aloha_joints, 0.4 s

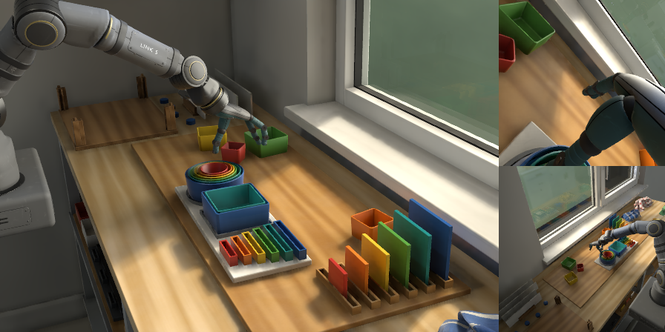R joints 44 40 43 96 -52 20 27, 593 -68 109, 2 -1 -100, 100 1 2, 81, tips 13 -17 100, 17 90 104, 3 96 102. Torso joints 536. Base. Camera 114 -1362 651, 33 86 -39, 92 -38 -4
[0.769, 0.698, 0.758, 1.683, -0.913, 0.356, 0.470, 1.00, 0.013, -0.017, 0.100, 0.017, 0.090, 0.104, 0.003, 0.096, 0.102, 0.536, 0.000, 0.000, 0.000]

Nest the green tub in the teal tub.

[0.470, 0.904, 0.724, 1.344, -0.988, 0.507, 0.549, 0.99, 0.013, -0.016, 0.100, 0.017, 0.094, 0.101, 0.003, 0.096, 0.102, 0.536, 0.000, 0.000, 0.000]
